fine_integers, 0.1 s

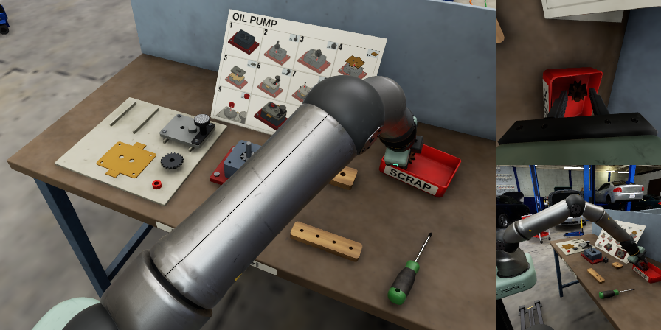R 780 -244 49, 59 -19 -79, 81 7 59, 42. Camera -47 -217 741, 64 31 -70, 43 -90 -1
78021,-24426,4930,17804,17848,3915,4207

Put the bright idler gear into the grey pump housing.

78019,-24424,5329,17791,17831,3924,4207
